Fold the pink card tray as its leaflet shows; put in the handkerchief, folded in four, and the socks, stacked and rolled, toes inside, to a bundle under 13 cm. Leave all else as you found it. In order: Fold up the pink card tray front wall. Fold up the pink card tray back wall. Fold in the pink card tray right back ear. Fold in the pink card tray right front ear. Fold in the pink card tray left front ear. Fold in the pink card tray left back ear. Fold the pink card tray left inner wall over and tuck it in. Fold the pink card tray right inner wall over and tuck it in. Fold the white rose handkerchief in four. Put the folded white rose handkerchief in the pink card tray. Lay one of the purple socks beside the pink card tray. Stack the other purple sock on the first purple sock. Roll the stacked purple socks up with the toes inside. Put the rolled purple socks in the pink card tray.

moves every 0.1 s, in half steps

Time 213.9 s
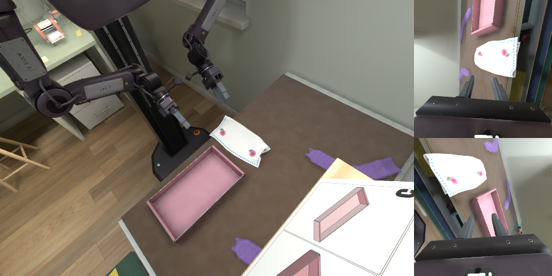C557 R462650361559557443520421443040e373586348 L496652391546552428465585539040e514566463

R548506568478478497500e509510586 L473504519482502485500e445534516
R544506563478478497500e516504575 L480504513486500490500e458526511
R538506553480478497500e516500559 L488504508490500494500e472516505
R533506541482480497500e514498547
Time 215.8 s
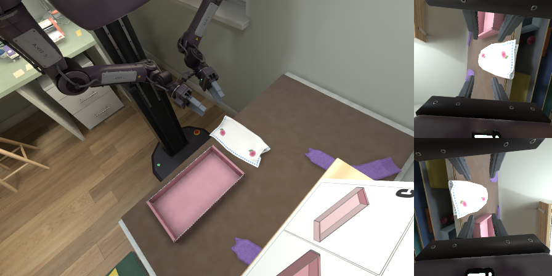C557 R475653377574541447529409470040e378587370 L493653393549542423471591531040e505572465

R498518500e500520500 L496518500e500520500
R498532498e500534500 L498532500e502534500
R498542498e502540502 L500542500e500542500
R498552500e506540506 L500552498e494546498
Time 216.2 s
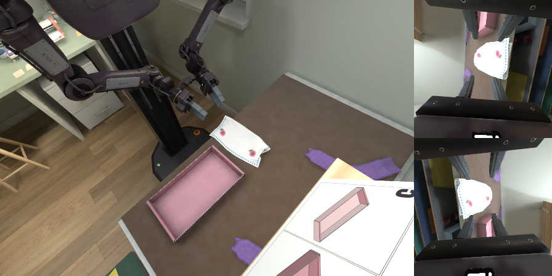C557 R475661377574541447529409470040e379593371 L493662393549542423471591531040e504579465

R498548502e504540504 L498548500e496544498
R498540500e502540500 L496540500e500540500
R498536500e500540500 L496536500e502538500
R498538500e500540500 L498538500e500538500
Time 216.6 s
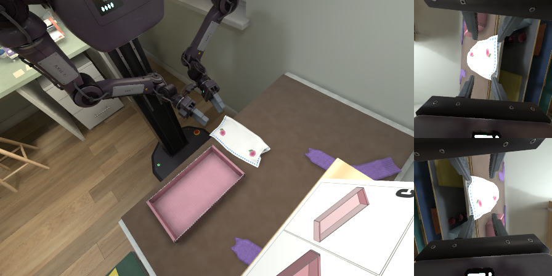C557 R475671377574541447529409470040e379602371 L492671393549542423471591531040e504588465

R498538500e500540500 L498538500e502538500
R498538500e500540500 L498538500e500538500
R498536500e498540498 L498534498e502538502
R498526500e494540494 L498526500e508534504
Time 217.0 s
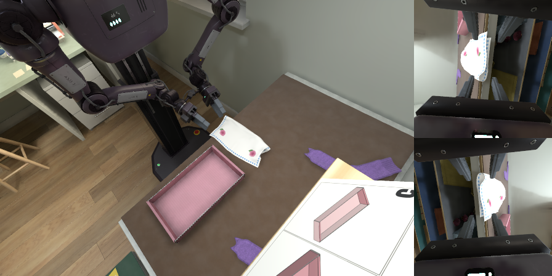C557 R475680377574542447529409470040e379611371 L492680393549542423471591531040e504597465

R498512500e494526494 L498512500e508520502
hold
hold
hold
hold
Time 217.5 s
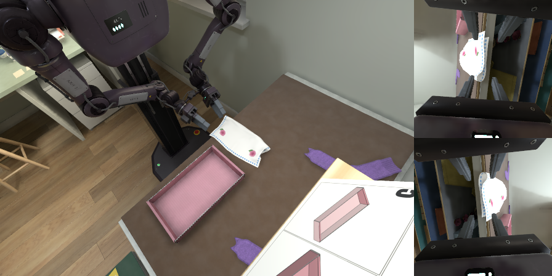C557 R475680377574541447529409470040e378614370 L492680393549542423471591531040e505600465

R500502496500500500514 L500502498500500500514
R504504492 L504504494e496500506
R508504488 L510504488e496498508
R515502484 L513504484e500496506
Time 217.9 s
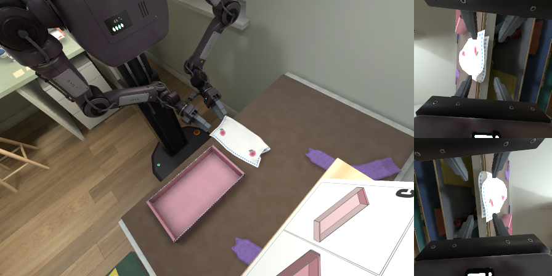C557 R476681376574542447529409470050e379614370 L494681392549542423471591531054e504600466

R517502479 L517500479e502496506
R517502479500500500491 L519498479500500500491e502496508
R515500482 L515500482e500496508
R510498486500500500476 L508500488500500500476e498496508
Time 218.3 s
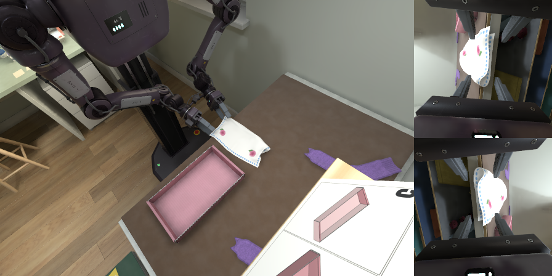C557 R480682371574542447529409470054e381615367 L498682388549542423471591531054e504599467

R504496494 L504496494e498496508
R500496498500500500463 L502494498500500498470e498496508
R498496500 Le500498506
R498496500500500498476 L498498500500500500491
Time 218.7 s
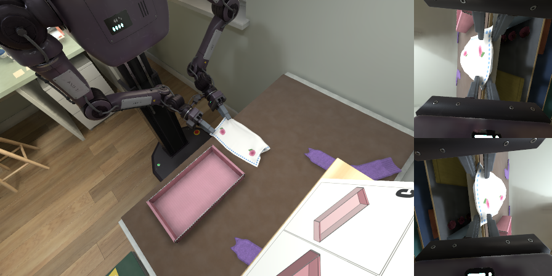C557 R481681370574542447529409470016e381615367 L499681387549542423471591531016e504598469

R498496500 L498496498500500500492
L498496498500500500495
hold
hold
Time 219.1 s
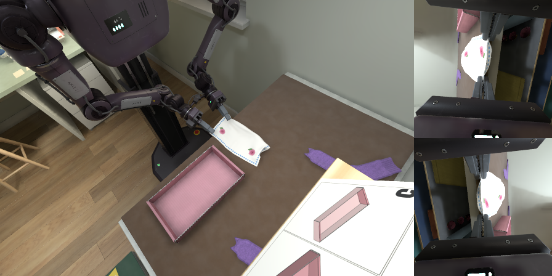C557 R481680370574541447529409470002e381615366 L499680386549541423471591530002e504598469

hold
R500486498 L498488500
R500470496502500502500 L500472498502500500500e509482518
R500460496 L502460496502500502500e511476526
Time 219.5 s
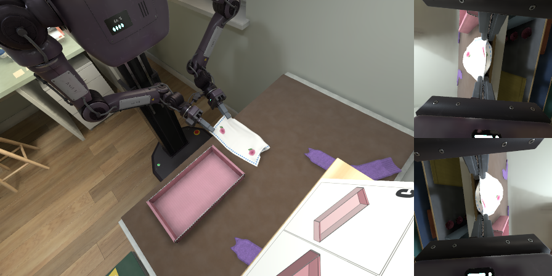C557 R481676370574542447530410469002e380615365 L499676386549543424470590532002e505596471

R502452494 L504450494
R508440490502500500500 L508438490502500500500
R512432486502500502500e478498493 L512430486502500500500
R515428482502500502500e482498499 L515428482502500502500
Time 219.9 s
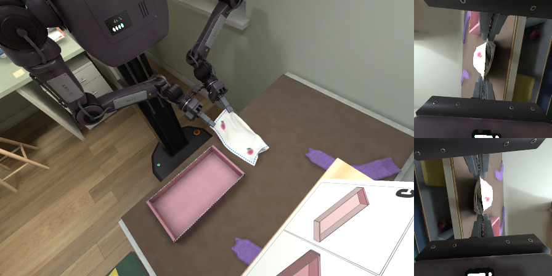C557 R484663368573544448531411468002e376615362 L502663384548545425469589533002e510589475

R517430481e494498490 L517430479
R519432477502500500500 L519434477
R521436475e502500500 L521438475502502502500
R523438473502500502500e502500512 L523438473
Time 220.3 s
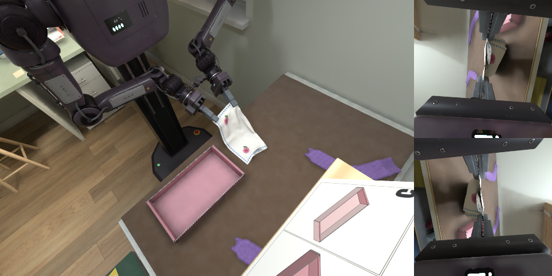C557 R489648362573546449532412466002e375614360 L507648378547546425468588535002e516581477

R525438471e510502508 L525436471502500502500
R527438469502500502500e520504499 L525438469502500502500
R527440467504500502500 L527440465502500502500
R529444465504502502500 L529444465504500504500
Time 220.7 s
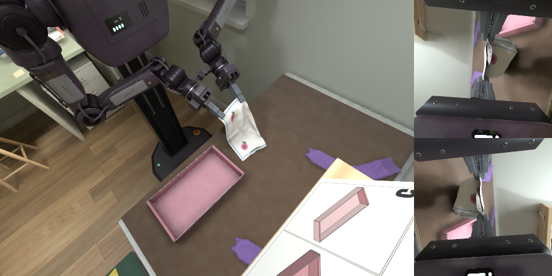C557 R495635355572549450534413464002e378615360 L513635371546549426466587536002e522574478

R531448463502502502500 L531448465504500504500
R535450463504500502500 L535448461502500504500
R537452461504500504500 L537450459502500504500
R537454459504500504500 L537456459504502502500
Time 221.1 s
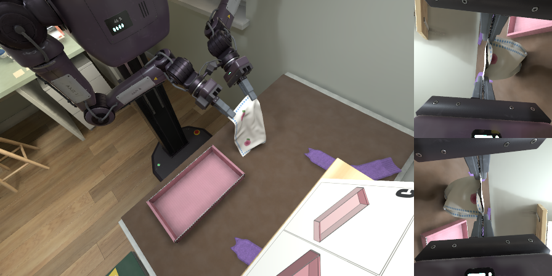C557 R504624346570552451536415462002e388615360 L522624362545552427464585538002e526566478

R537460459 L537462459504502502500
R539464457502500502500 L537464457504500504500
R540466453502500502500 L538466453
R536468449504500502500 L536468449502500502500
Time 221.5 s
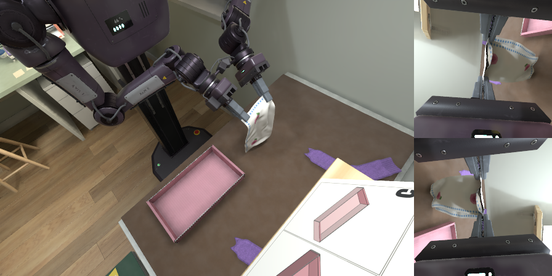C557 R514616336569555452538417460002e398615358 L531617352544554428462583540002e529562475

R532470443504500502500 L530470443504500504500
R520474435502500502500 L518474437
R506478430502500502500 L506478432504500502500e518532433
R490482432e491498464 L490484432
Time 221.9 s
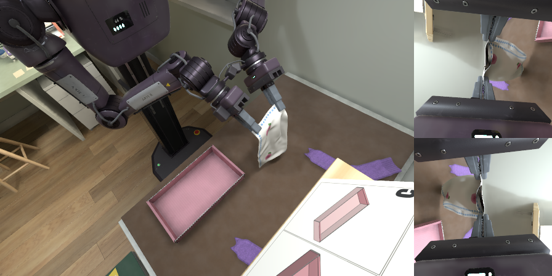C557 R518611321568557453540418458002e404613354 L536611337543557430460582542002e533567464

R476486433502500500500 L476488433502502502500
R466490435 L464492437
R460492441 L458494441502500500500
R452496444 L452496444
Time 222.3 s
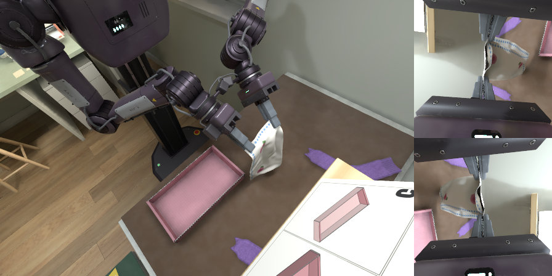C557 R510610307567558454540419458002e398614350 L528610323542558430460581543002e534576447

R446498446500500500500e465508537 L446498446
R440500452e470506549 L440500452
R439502458 L437502458
R445502466 L443504466
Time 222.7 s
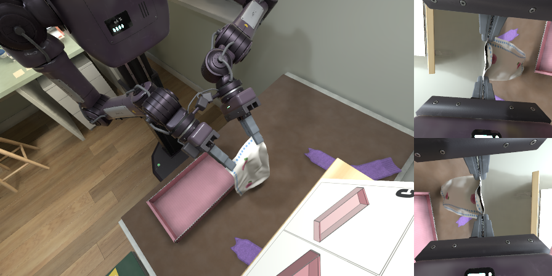C557 R498610296567558454540419457002e390615360 L515611312542558430460581543002e531582432

R453502474 L453502474
R463502481 L463500481
R470502487 L470502487
R482500493 L484502493
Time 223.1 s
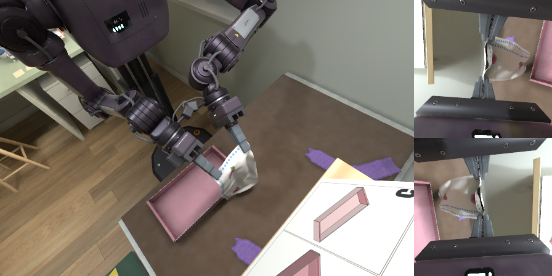C557 R490611292567558454540419457002e387615368 L508611308542558430460581543002e529583424

hold
L498498502500500502500
hold
hold
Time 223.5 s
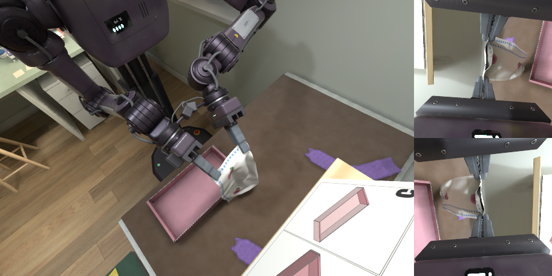C557 R490611292567558454540419457002e387615369 L508611308542558430459581543002e528584424

hold
hold
hold
R500496502
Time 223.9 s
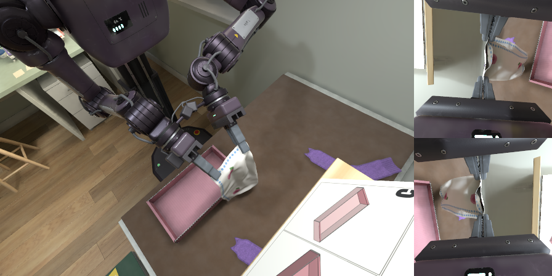C557 R490611292567558454540419457002e387615369 L508611308542558430459581543002e528584424

hold
hold
L498498504
hold
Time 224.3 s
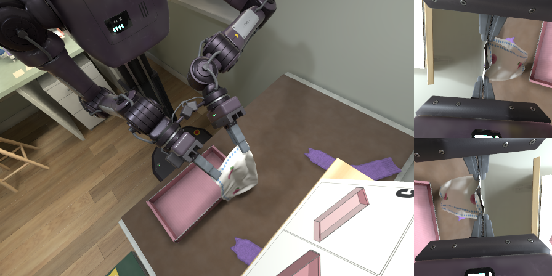C557 R490610292567558454540419457002e387615369 L508611308542558430459581543002e528584424

hold
hold
R498500502
hold
hold
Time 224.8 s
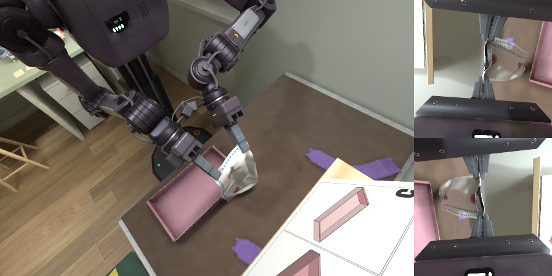C557 R490611292567558454540419457002e387615369 L508611309542558430459581543002e528584424

hold
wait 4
R494502508 L494504506
R488506514 L488508512
R481510517e487498520 L481510519
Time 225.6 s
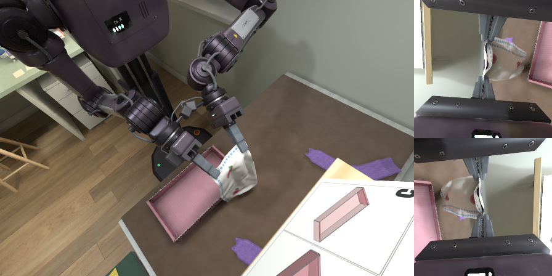C557 R490611293567558454540419457002e385615370 L507612309542558430459581543002e529583425

R477514521502500502500e483496523 L477514523502500500500e506492502
R475520527 L475520525504500502500
R475524527504500502500 L475524525504500504500
R475530525504500504500 L475530527
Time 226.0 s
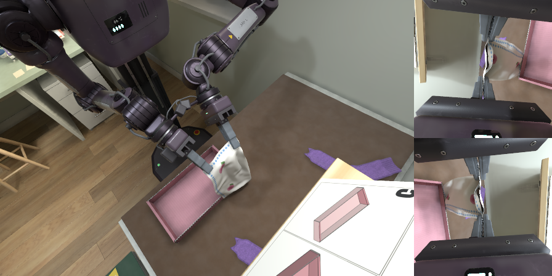C557 R484616299566560455541420456002e379613375 L502617315541560432458579545002e530582426

R475532525504500504500 L475532525504500502500
R475534525504500504500 L475534523504500504500
R477536523504500504500 L475536523504500504500
R477536523504500504500e483490525 L477534523504500504500
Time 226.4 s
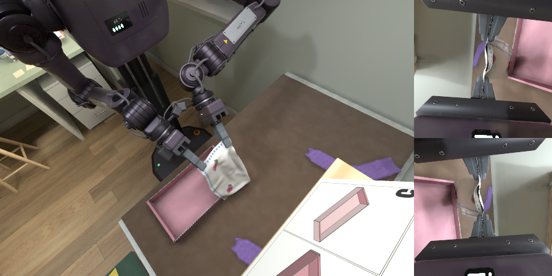C557 R479624304564563457544423454002e372611379 L497624320540563433456577546002e532579426

R477536521504500504500 L477536523506500504500
R479534521504500504500 L479536523504500504500
R479534523504500504500 L477536521504500504500
R477534525504500504500 L477534523504502504500
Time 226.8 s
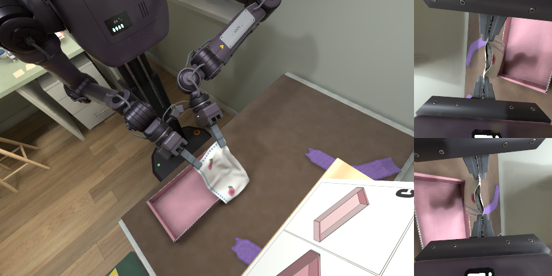C557 R475632309562566459546426451002e368609384 L492632325538566435454574549002e532579425

R475534525506500504500 L475534525506500504500
R473532527506500504500 L475532527506500504500
R473532527506500504500e481484521 L473532529506500504500
R475530527506500504500e485486522 L473530527506500506500
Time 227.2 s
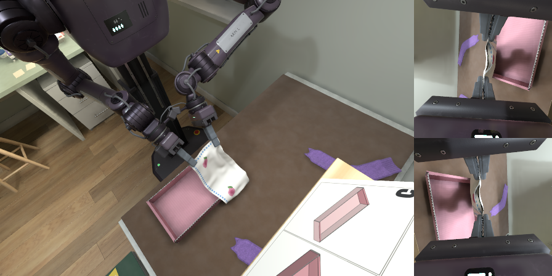C557 R469639315560570461549430448002e362605388 L487640331535570438452570552002e531579424

R475530527506500506500e485488516 L473530525506500506500
R477526523506498506500e486490510 L477526525506500504500
R481522519506498506500e490492508 L481522521506500504500
R483518515504500504500 L483520517504500504500
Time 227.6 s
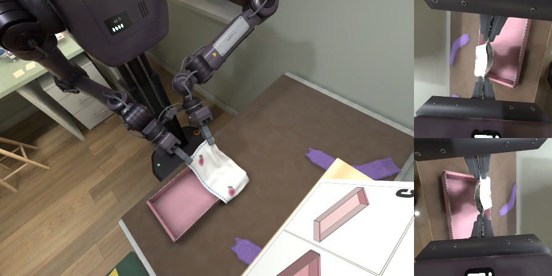C557 R464646320557574465552434446002e359603391 L482646336532574441449566555002e530582425

R488514514504502502500 L488514514502500504500
R492506510502500502500 L492506508
hold
hold
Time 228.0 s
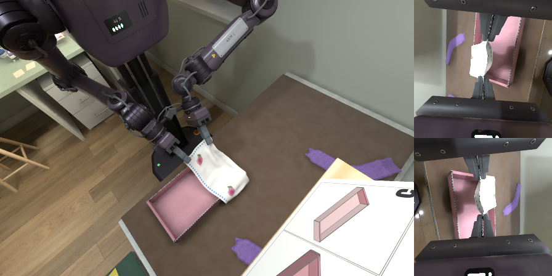C557 R463647321556576466553436445002e358602392 L480648338531575442447564556002e530582425

hold
hold
R498490496498500498500 L498490496500500498500
R498482492 L496480492498500498500
R496476490496500496500 L496474490496500496500
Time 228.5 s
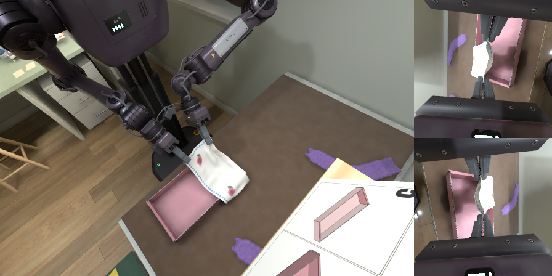C557 R463646320557575465552435445002e357602392 L480646337531575442448565555002e529582425

R496470486494500496500 L498470486494500494500
R499462482494500494500 L499462482494500494500
R501456478494500494500e506504500 L499458480494500494500
R503454478494500494500e510506498 L501456478494500494500
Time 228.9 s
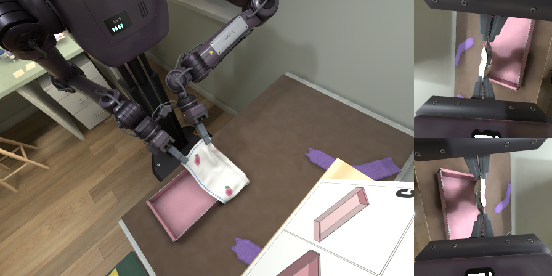C557 R463638316560571462550430448002e357602391 L480638332535571438451570552002e530581422

R505454478494500494500e510508494 L505454478494500494500
R509456478494500494500e514512490 L509456478494500496500
R511456478494500496500e518514487 L513456478494500496500
R513456476494500496500 L515458478494500494500
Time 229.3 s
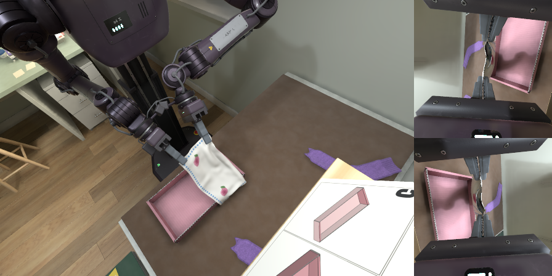C557 R465628311563566459547426451002e360604389 L482628327537567436454574550002e529582421

R515460478494500494500 L515458478494500496500
R515464480 L515464480494500496500
R515468484496500496500 L513470484496500496500
R512476490 L510474486
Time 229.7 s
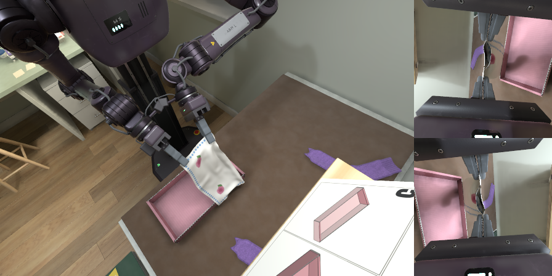C557 R468620306565563457544423454002e364607386 L486620322539563433456577547002e529582421

R508482492498500498500 L508482492498500498500
R502488496 L504490498
Re506502500
hold
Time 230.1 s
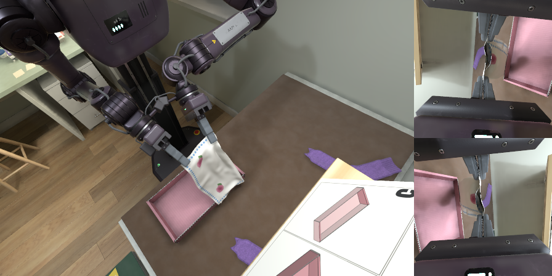C557 R469617305565562457543422454002e366608385 L487618321540562433457578546002e528583422

hold
hold
R500500502
hold
R500500502
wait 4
R494506506 L496504506
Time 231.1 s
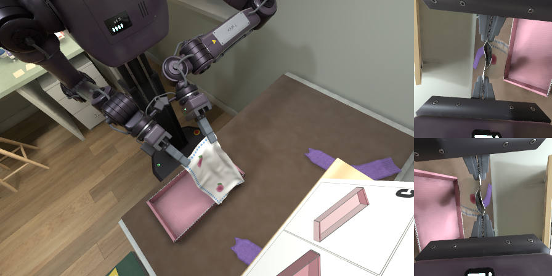C557 R469618305565562457543422454002e366608384 L487618321540562433457578546002e528583422

R490512512 L492512510
R487516516500500502500 L488516514502500500500
R485520518502500502500e486490514 L483520517502500502500
R483528519504500502500e485488520 L481528521502500504500
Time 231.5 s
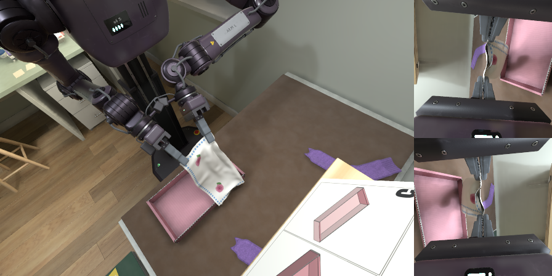C557 R467622308565563457544423454002e362606387 L484622324539563433456577547002e529581420

R483534521504500502500e483486517 L483532521504500504500
R483536521504500504500e482486513 L483536521504500504500
R483536521504500504500e484488511 L483538521504500504500
R483538521504500504500e486488512 L485538520504500502500
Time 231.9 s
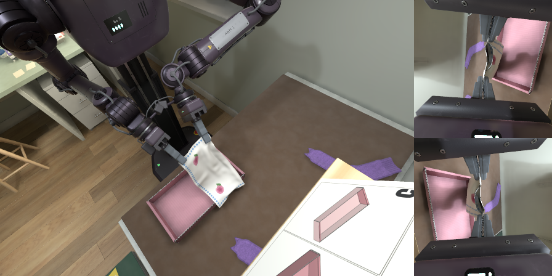C557 R464628312563566459546425452002e358603390 L481629328538566435454575548002e530579419

R485538520504500504500e488490512 L483538521506500504500
R485536520504500504500 L483536519506500504500
R485536520504500504500 L485538520506500504500
R485540520506500506500 L485538520504500506500
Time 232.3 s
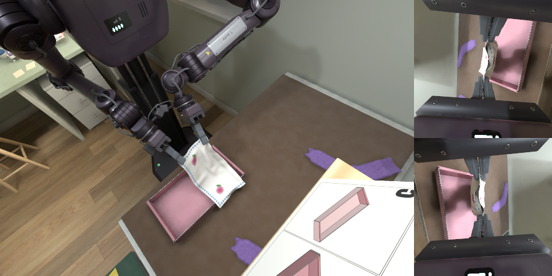C557 R460638316561569461549429449002e355600393 L478639332536570438452571552002e529579418

R485540520506500506500 L485540520506500506500
R487534518506500506500 L487534516506500506500
R490528514506500506500 L489530516506500506500
R492522512506500504500 L492524514506500504500
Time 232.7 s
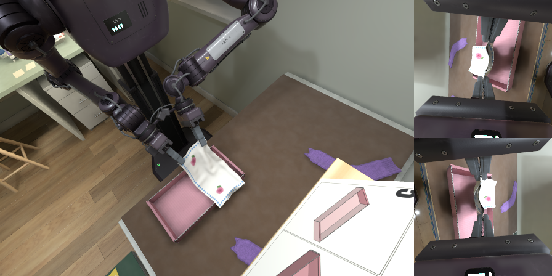C557 R458645319558573464551433446002e354599393 L476646335533573440449567554002e528582419

R492518510504500504500 L494518510504500504500
Re506500506 L496508506
hold
hold
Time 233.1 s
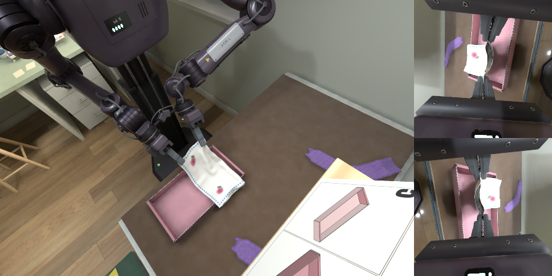C557 R457649321556575466553436445002e354599394 L475649337531576442447564556002e527583420

hold
hold
R496502504 L496502504
R494506508 L494504508
R492508512500500498500 L490506510500500498500
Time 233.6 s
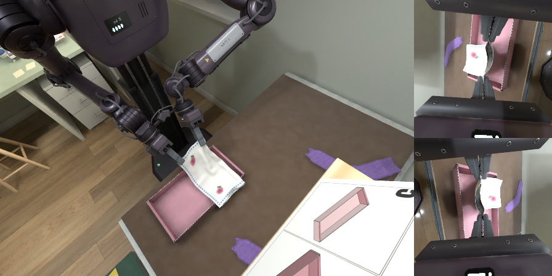C557 R456650322556575466553435445002e353598394 L474650338531575442447564556002e528583419

R488508514 L488510514
R485510516498500498500 L485512516498500498500
R483512517 L483510517
R483512519498500498500 L483510519498500498500
